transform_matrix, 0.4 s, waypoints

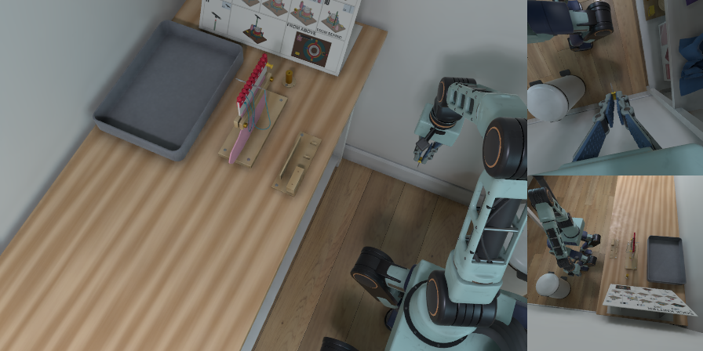R 181 -391 676, 0 0 -100, 100 2 0, 7. Base. Camera 262 346 1825, 22 -39 -89, -90 -44 -3
matrix: -0.020 1.000 -0.001 0.181 1.000 0.020 -0.003 -0.391 -0.002 -0.002 -1.000 0.676; gripper: 0.007
base: 0.000 0.000 0.000

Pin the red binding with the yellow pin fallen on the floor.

matrix: -0.020 1.000 -0.002 0.181 1.000 0.020 -0.002 -0.391 -0.002 -0.002 -1.000 0.776; gripper: 0.000
